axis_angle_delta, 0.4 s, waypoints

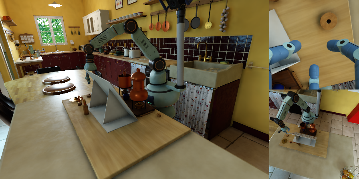R 517 -175 164, 6 -3 -100, -74 -67 -3, 48, tips 0 -32 146, 28 16 147, -28 16 146. Base. Camera 815 935 477, -50 -79 -34, -84 55 -4

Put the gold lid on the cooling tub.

position: 13.2 -4.6 -8.8; rotation: 0.73 0.69 -0.01 1.0; gripper: 4.8; thumb: 0.0 0.0 0.0; index: 0.0 0.0 0.0; middle: 0.0 0.0 0.0
